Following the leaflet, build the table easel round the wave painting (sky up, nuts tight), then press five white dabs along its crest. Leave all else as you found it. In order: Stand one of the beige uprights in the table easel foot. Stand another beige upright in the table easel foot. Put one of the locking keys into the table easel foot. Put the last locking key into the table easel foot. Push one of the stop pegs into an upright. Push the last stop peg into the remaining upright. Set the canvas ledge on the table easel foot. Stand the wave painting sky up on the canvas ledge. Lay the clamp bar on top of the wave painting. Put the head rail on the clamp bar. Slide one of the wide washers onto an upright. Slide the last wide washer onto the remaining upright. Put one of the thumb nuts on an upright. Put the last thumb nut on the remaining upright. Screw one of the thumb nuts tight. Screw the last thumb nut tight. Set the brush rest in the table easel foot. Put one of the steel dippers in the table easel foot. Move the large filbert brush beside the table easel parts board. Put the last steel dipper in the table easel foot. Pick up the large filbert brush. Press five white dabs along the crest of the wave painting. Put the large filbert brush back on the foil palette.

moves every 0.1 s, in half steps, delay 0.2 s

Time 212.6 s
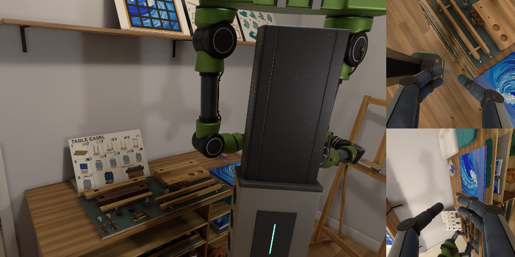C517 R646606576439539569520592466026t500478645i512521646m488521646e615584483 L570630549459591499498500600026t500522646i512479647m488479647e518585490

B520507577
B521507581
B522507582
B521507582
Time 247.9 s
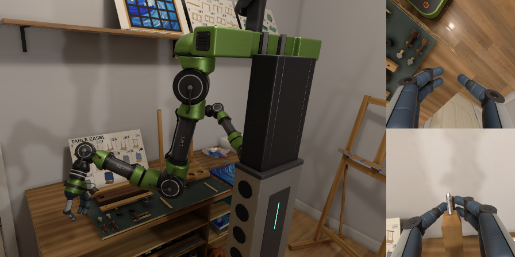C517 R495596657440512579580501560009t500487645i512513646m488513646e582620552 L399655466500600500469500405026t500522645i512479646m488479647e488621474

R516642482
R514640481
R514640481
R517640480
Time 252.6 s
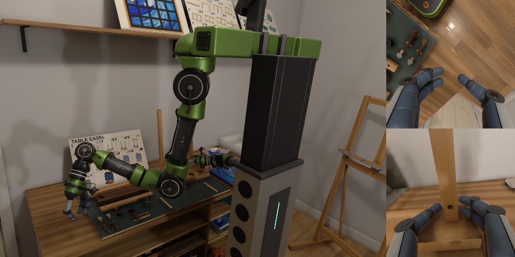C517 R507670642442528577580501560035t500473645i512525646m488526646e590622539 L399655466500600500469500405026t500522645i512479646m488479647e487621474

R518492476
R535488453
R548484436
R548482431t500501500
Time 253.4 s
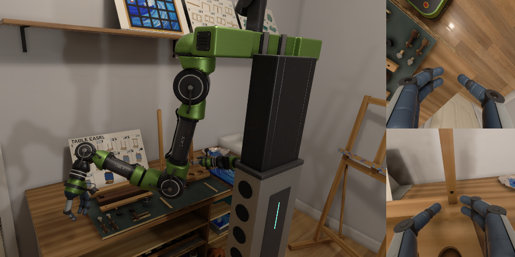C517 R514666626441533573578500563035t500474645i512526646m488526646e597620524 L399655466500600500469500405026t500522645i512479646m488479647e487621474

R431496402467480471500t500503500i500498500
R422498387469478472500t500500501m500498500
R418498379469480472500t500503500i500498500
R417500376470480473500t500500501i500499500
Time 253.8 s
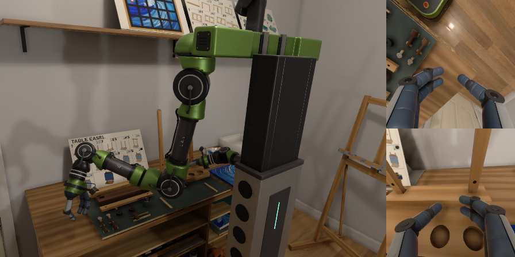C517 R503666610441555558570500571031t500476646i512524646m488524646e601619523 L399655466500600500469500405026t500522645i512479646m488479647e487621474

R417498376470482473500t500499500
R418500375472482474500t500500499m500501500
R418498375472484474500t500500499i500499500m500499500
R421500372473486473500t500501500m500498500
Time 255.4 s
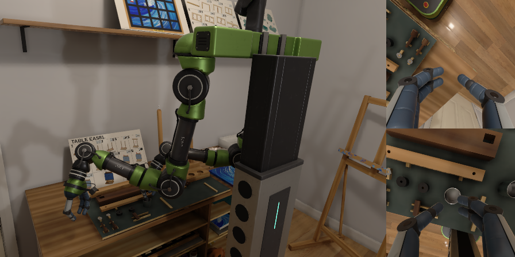C517 R453670525486599507554502584026t500478646i512521646m488521646e557616538 L399656466500600500469500405026t500522645i512479646m488479647e488621474

R462504407490500480500
R483502450
hold
hold
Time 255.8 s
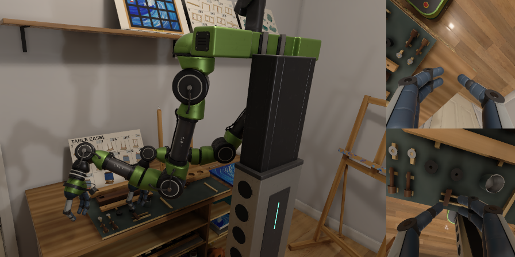C517 R446671508500600501554499584026t500478646i512521646m488521646e541608533 L398656466500600500469500405026t500522645i512479646m488479647e488621474

hold
hold
R500534500
R502564501
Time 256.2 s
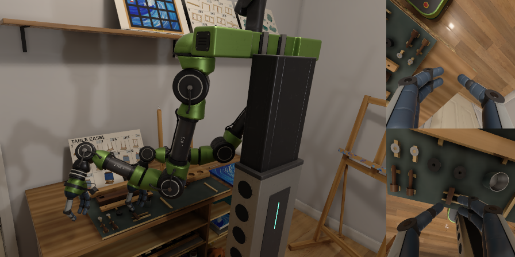C517 R446671507500600500554500584026t500478646i512521646m488521646e541608533 L399655466500600500469500405026t500522645i512479646m488479647e488621474

R503576502498500499500
R503558502
R502534501
hold
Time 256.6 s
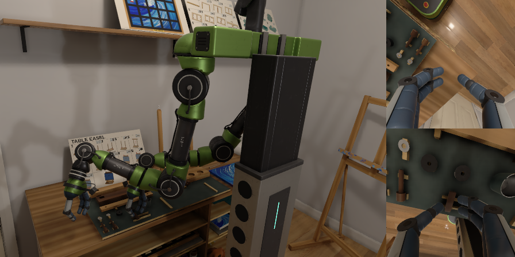C517 R445682508501600500554500584026t500478646i512521646m488521646e539607533 L399656466500600500469500405026t500522645i512479646m488479647e488621474

Rm500501501
Rt500504500i500496500m500498501
Rt500505500i500495500m500497501
Rt500505500m500496501
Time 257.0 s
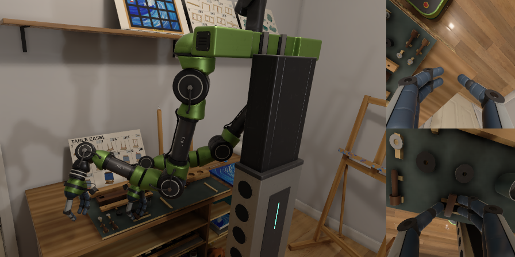C517 R446683508500600499555500584022t500480646i512520647m488519646e538606533 L399655466500600500469500405026t500522645i512479646m488479647e488621474

Rt500505500i500495500m500496500
Rt500505500i500495500m500496500
Rt500505500i500495500m500495500
Rt500506500i500495500m500495500
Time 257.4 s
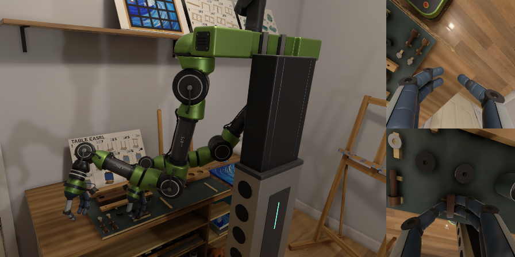C517 R445684508500600499555500584013t500484646i512515647m488515646e538606533 L399656466500600500469500405026t500522645i512479646m488479647e488621474

Rt500502499i500499500m500499500
Rt500507497i500496498m500497498
Rt500512494i500492496m500493496
Rt500514494i500490496m500491496
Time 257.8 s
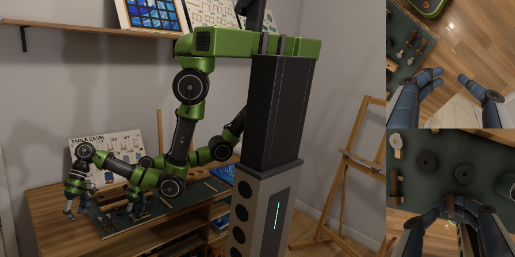C517 R445684508500600499554500584010t500486646i512513647m488514647e538606533 L399656466500600500469500405026t500522645i512479646m488479647e488621474

hold
Rt500509497i500493498m500494498
hold
hold
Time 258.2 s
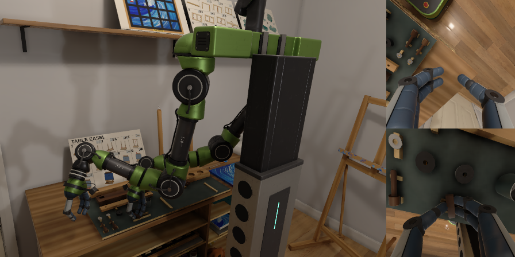C517 R445684508500600499554500584009t500487645i512513647m488513646e538606533 L399656466500600500469500405026t500522645i512479646m488479647e488621474

R502462501i500493497
R502422504502500501500
R500386513507500510500
R503372527512500517500t500509496i500492497m500493498 L508502506500502500500m500501500
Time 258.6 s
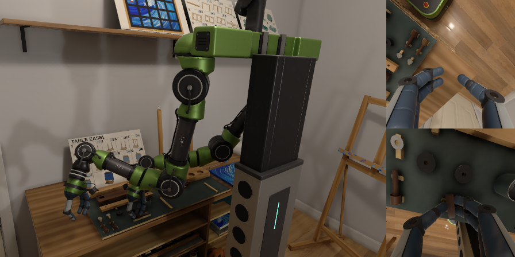C517 R445679508500600500554500584009t500487645i512513647m488513646e540607533 L399656466500600500469500405026t500522645i512479646m488479647e488621474

R502370551518502526500t500511495i500491496m500492497 L536520532500520500500t500497499i500503499m500503499
R501374576521504528500t500512495i500490496m500491497 L571542562500538500500t500498500i500502500m500502500
R501382596525506531500m500490496 L598560585499554502500t500495499i500504499m500504499
R503384604525506531500 L613564593499562502500t500490497i500508498m500509498
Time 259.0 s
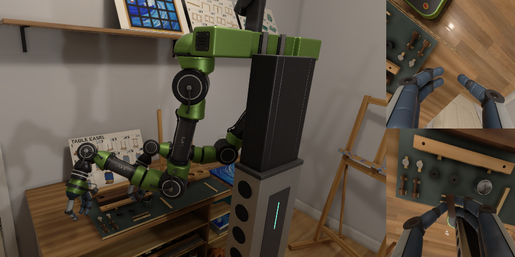C517 R445658515488599508555500584009t500487645i512513646m488514646e547612535 L403659470500600500461500408023t500520645i512480646m488481646e493621474

R502388608526506529500 L615566593500564500500t500499500i500501500m500502500
R502388608524508528500 L610562587503562500500t500503501i500498501m500497501
R502392608524508528500 L578544560503544500500t500506502
R502392608524508528500 L543522532503524500500
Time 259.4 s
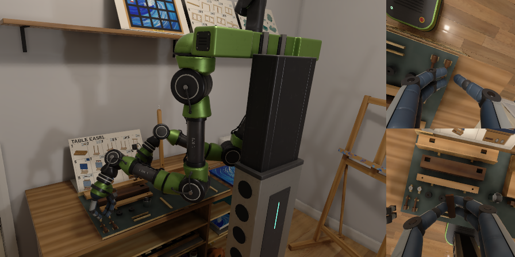C517 R444639533471593522558499581009t500487645i512513646m488513646e552614538 L421669486500600499431499427016t500517644i512483646m488485646e514621468

R503392610524508528500 L514506511
R505392611524508528500
R507392612525510526500
R511392610527510527500
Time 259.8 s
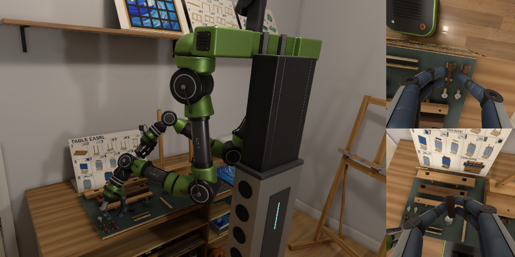C517 R444618554457582537562498578009t500487645i512513646m488513646e554615542 L426673490500600500424500435022t500520645i512481646m488481647e518620465

R511390610527510527500
R511392610526510529500t500510497i500491497m500491497
R509390609524510528500t500508497i500492497m500492497
R510390607525510526500
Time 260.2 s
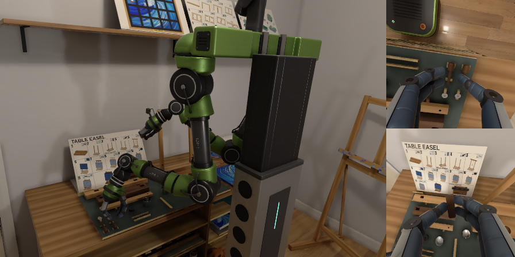C517 R445602571448570549567497575009t500487645i512513646m488513646e554614545 L426673490500600500424500435022t500520645i512481646m488481647e518620465

R512390608527510527500m500493497
R513392610527510527500
R515398614529512529500
R515402618527512530500
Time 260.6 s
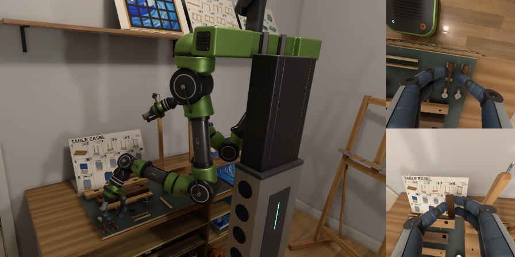C517 R446584589442553561571497570009t500487645i512513646m488513646e552613550 L426673490500600500424500435022t500520645i512481646m488481647e518620465

R517416625529512531500
R520432631529512531500t500510496i500491497m500491497
R517466625532514531500t500511495i500490496
R512502611530514530500t500512495i500489496m500490497
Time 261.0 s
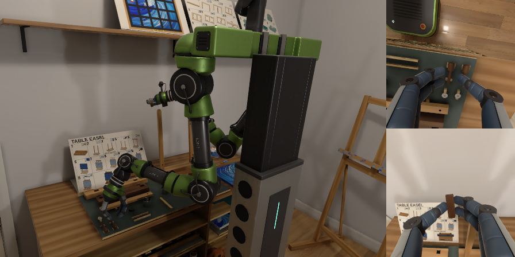C517 R449568613439529573576499564009t500487645i512513646m488513646e551612557 L426673490500600500424500435022t500520645i512481646m488481647e518620465

R507554575521510523500m500490496
R506594539
R508622509
R512634491t500509496i500491496m500491496
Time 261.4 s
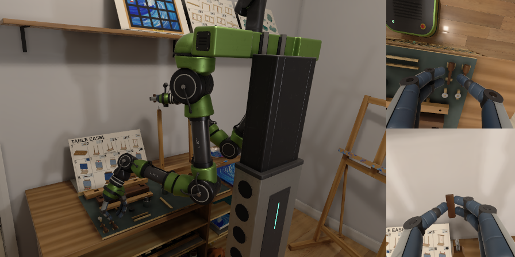C517 R449576626440514579580502560009t500487645i512513646m488513646e559615557 L426672490500600500424500435022t500520645i512481646m488481647e518620465

R515638484502500501500t500507497i500492497m500493497
R514638481
R516638482t500508497
R516638482m500494498
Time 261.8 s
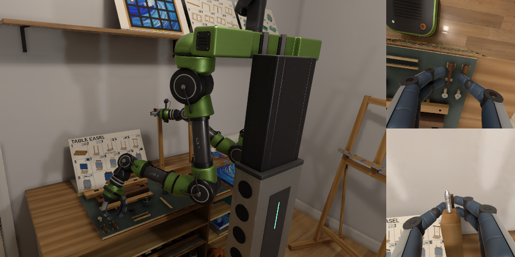C517 R451596624440513579580502560009t500486645i512513646m488513646e569619551 L426672490500600500424500435022t500520645i512481646m488481647e518620465

R516638482
R516636482
R516636482
R516636482
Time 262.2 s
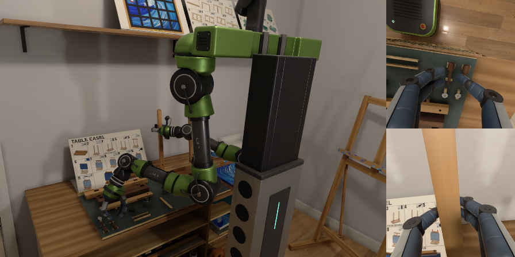C517 R453622621440513579580502560009t500486645i512513646m488513646e576620547 L426672490500600500424500435022t500520645i512481646m488481647e518620465

R515632484
R515626484
R516616482498500499500
R518606479495500496500
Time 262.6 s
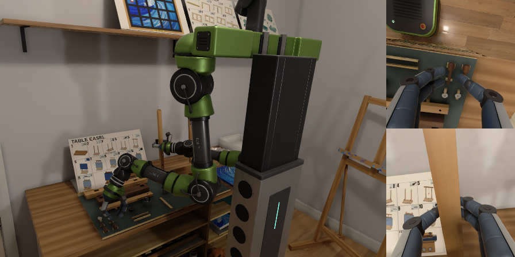C517 R455642618440513579580502560009t500486645i512513646m488513646e578621545 L426672490500600500424500435022t500520645i512481646m488481647e518620465

R523590475490500493500
R524574471487500490500
R527560467484500488500
R528554466482500487500
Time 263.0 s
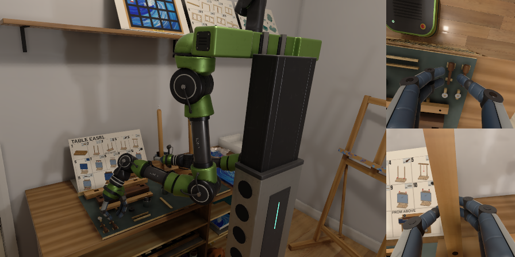C517 R458658614441518578580502560009t500486645i512513646m488513646e579621545 L426672490500600500424500435022t500520645i512481646m488481647e518620465

R522538474487500490500
R512522484492500494500
R505508494
hold
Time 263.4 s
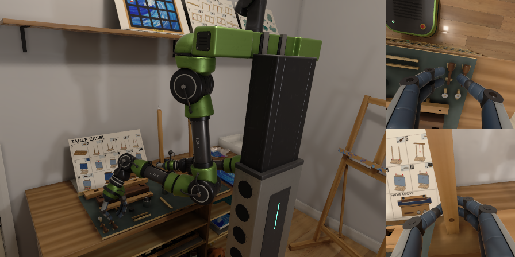C517 R462666610442528576580502560009t500486645i512513646m488513646e582621543 L427672490500600500424500435022t500520645i512481646m488481647e518620465

hold
hold
R503500500
R504504498
R504508498
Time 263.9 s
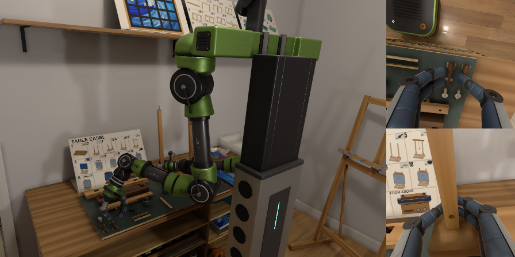C517 R462667610442529576580501560009t500486645i512513646m488513646e582621543 L426672490500600500424500435022t500520645i512481646m488481647e518620465

R504512498
R504512498
R504512498
R504512495
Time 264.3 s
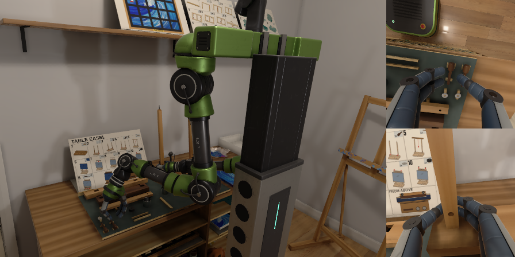C517 R462668610442529576580501560009t500486645i512513646m488513646e581621543 L426672490500600500424500435022t500520645i512481646m488481647e518620465

R504514495
R504512495
hold
Rm500492497
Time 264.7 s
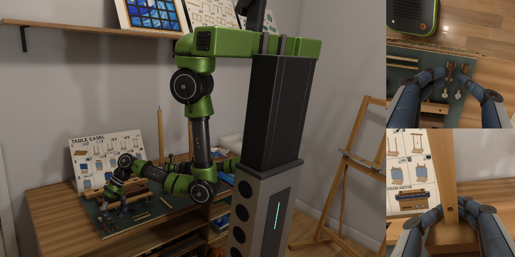C517 R462670609442528576580501560009t500486645i512513646m488513646e581621543 L426672490500600500424500435022t500520645i512481646m488481647e518620465

Rt500510497i500491497m500491497
Rt500511496i500490496m500490496
Rt500512495
hold
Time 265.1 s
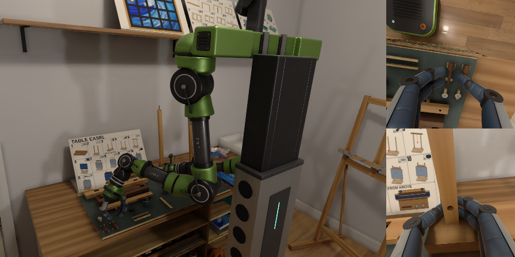C517 R462671609442528576580501560009t500487645i512513646m488513646e581621544 L426672490500600500424500435022t500520645i512481646m488481647e518620465

Rm500489496 L500522500
L500554500
L500572500
L500566500502500501500
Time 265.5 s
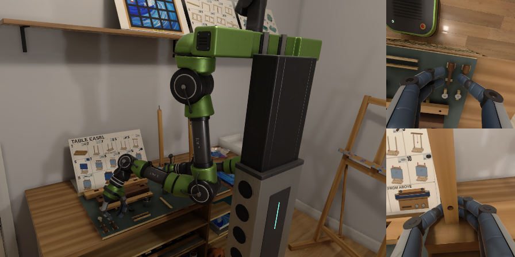C517 R462671609442528576580501560009t500487645i512513646m488513646e581621544 L426676490500600500424500435022t500520645i512481646m488481647e518620465

L500542500
R504504498500500500500
L501506498
Lt500499500i500501500m500502500
